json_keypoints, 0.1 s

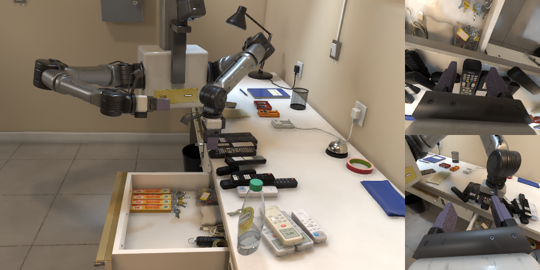R 490 -161 370, -18 97 -16, 93 22 29, 70. L 545 9 232, 0 0 -100, -99 15 0, 60. Camera 1651 -418 793, -86 31 -41, 31 95 5
{"right": {"points": [511.8, -277.6, 388.6, 447.9, -171.2, 356.8, 531.7, -151.2, 382.7]}, "left": {"points": [544.6, 8.7, 352.5, 505.4, 14.7, 232.4, 584.2, 2.7, 232.5]}}

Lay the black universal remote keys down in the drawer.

{"right": {"points": [511.7, -277.5, 388.5, 447.8, -171.0, 356.7, 531.6, -151.0, 382.6]}, "left": {"points": [544.0, 13.1, 328.5, 504.8, 19.5, 208.4, 583.6, 6.8, 208.5]}}
